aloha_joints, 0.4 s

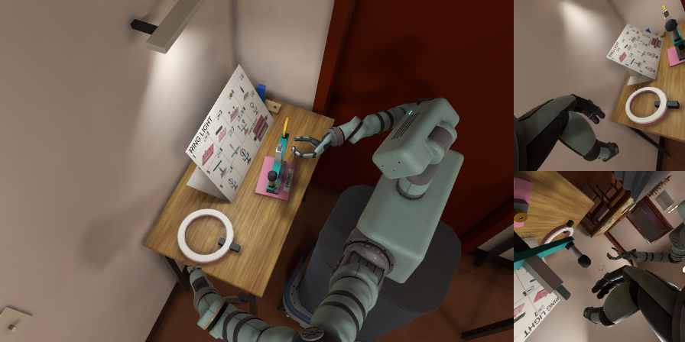R joints 2 57 -28 142 31 -11 -69, 375 -117 268, 96 28 0, -28 96 -1, 24, tips 13 21 105, 20 58 106, 6 57 105. L joints 9 135 -40 123 33 18 65, 379 415 281, 16 -7 -98, -89 42 -18, 43, tips 13 -11 104, 20 -67 105, 5 -68 105. Torso joints 278. Base. Camera 121 570 1364, 25 -42 -87, -86 -52 1
[0.163, 2.353, -0.701, 2.147, 0.570, 0.316, 1.133, 0.54, 0.013, -0.011, 0.104, 0.020, -0.067, 0.105, 0.005, -0.068, 0.105, 0.039, 0.993, -0.485, 2.471, 0.540, -0.201, -1.205, 0.30, 0.013, 0.021, 0.105, 0.020, 0.058, 0.106, 0.006, 0.057, 0.105, 0.278, 0.000, 0.000, 0.000]

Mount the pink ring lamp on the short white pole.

[0.195, 2.230, -0.724, 2.114, 0.583, 0.228, 1.080, 0.54, 0.013, -0.011, 0.104, 0.020, -0.067, 0.105, 0.005, -0.068, 0.105, 0.040, 0.991, -0.487, 2.469, 0.540, -0.201, -1.206, 0.30, 0.013, 0.021, 0.105, 0.020, 0.058, 0.106, 0.006, 0.057, 0.105, 0.278, 0.000, 0.000, 0.000]
